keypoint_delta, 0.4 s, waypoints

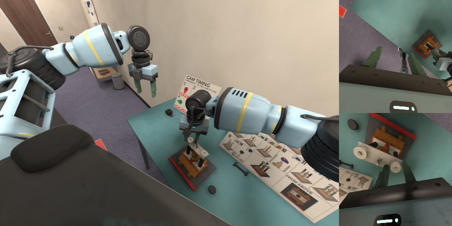R 99 433 321, -1 100 -1, -96 0 27, 34. L -106 263 455, 0 100 0, 89 0 -45, 70. Base. Camera 597, 0 65 76, 100 0 0

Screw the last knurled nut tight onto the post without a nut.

R499500499486500532516500468 L500499500495501500504501497 B500500500
